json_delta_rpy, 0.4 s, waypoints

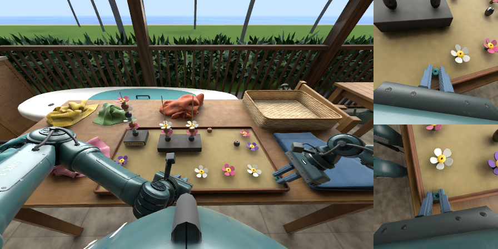R 331 -345 27, -1 47 -88, 100 1 -1, 17. L 325 18 28, 58 -26 -77, -41 -91 0, 18. Base. Head 0 41. Camera 113 0 483, 75 0 -66, 0 -100 0

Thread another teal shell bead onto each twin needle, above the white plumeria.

{"right": {"position": {"x": 0.4, "y": 1.3, "z": 7.4}, "grip": 0.13}, "left": {"position": {"x": 0.3, "y": 0.1, "z": 5.8}, "rotation": {"roll": -0.5, "pitch": -0.5, "yaw": 0.0}, "grip": 0.15}}
